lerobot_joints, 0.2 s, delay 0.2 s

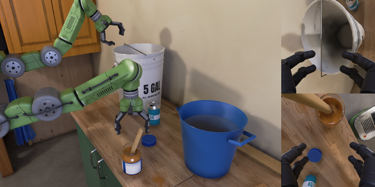R joints 13 15 72 25 123 144 -39, 581 -315 136, 0 0 -100, -86 52 0, 100, tips 18 -58 146, 18 58 146, -18 58 147, -18 -58 147. L joints -7 60 26 62 129 138 127, 748 103 433, 63 -11 -77, -76 13 -64, 55, tips 18 36 135, 18 -35 135, -18 -35 135, -18 35 135. Torso joints 733. Camera 211 -991 634, 48 78 -40, 84 -54 -3
{"right_j1.pos": 13.2, "right_j2.pos": 14.9, "right_j3.pos": 71.8, "right_j4.pos": 24.6, "right_j5.pos": 122.7, "right_j6.pos": 144.4, "right_j7.pos": -39.5, "right_grip.pos": 80, "right_thumb_x.pos": 18.4, "right_thumb_y.pos": -58.1, "right_thumb_z.pos": 146.5, "right_index_x.pos": 18.4, "right_index_y.pos": 58.3, "right_index_z.pos": 146.3, "right_middle_x.pos": -18.4, "right_middle_y.pos": 57.8, "right_middle_z.pos": 146.5, "right_ring_x.pos": -18.4, "right_ring_y.pos": -57.7, "right_ring_z.pos": 146.6, "left_j1.pos": -7.5, "left_j2.pos": 59.7, "left_j3.pos": 26.5, "left_j4.pos": 61.7, "left_j5.pos": 129.4, "left_j6.pos": 137.6, "left_j7.pos": 126.7, "left_grip.pos": 44, "left_thumb_x.pos": 18.4, "left_thumb_y.pos": 35.6, "left_thumb_z.pos": 135.4, "left_index_x.pos": 18.4, "left_index_y.pos": -35.3, "left_index_z.pos": 135.1, "left_middle_x.pos": -18.4, "left_middle_y.pos": -35.1, "left_middle_z.pos": 135.4, "left_ring_x.pos": -18.4, "left_ring_y.pos": 35.2, "left_ring_z.pos": 135.2, "t1.pos": 732.9}

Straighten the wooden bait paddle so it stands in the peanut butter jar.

{"right_j1.pos": 14.6, "right_j2.pos": 16.2, "right_j3.pos": 70.8, "right_j4.pos": 24.9, "right_j5.pos": 121.4, "right_j6.pos": 146.1, "right_j7.pos": -34.7, "right_grip.pos": 69, "right_thumb_x.pos": 18.4, "right_thumb_y.pos": -51.1, "right_thumb_z.pos": 146.5, "right_index_x.pos": 18.4, "right_index_y.pos": 51.2, "right_index_z.pos": 146.3, "right_middle_x.pos": -18.4, "right_middle_y.pos": 51.8, "right_middle_z.pos": 146.5, "right_ring_x.pos": -18.4, "right_ring_y.pos": -52.7, "right_ring_z.pos": 146.6, "left_j1.pos": -7.5, "left_j2.pos": 59.7, "left_j3.pos": 26.4, "left_j4.pos": 61.7, "left_j5.pos": 129.3, "left_j6.pos": 137.6, "left_j7.pos": 126.7, "left_grip.pos": 44, "left_thumb_x.pos": 18.4, "left_thumb_y.pos": 36.1, "left_thumb_z.pos": 135.1, "left_index_x.pos": 18.4, "left_index_y.pos": -35.1, "left_index_z.pos": 135.1, "left_middle_x.pos": -18.4, "left_middle_y.pos": -35.5, "left_middle_z.pos": 135.5, "left_ring_x.pos": -18.4, "left_ring_y.pos": 35.5, "left_ring_z.pos": 135.3, "t1.pos": 732.9}
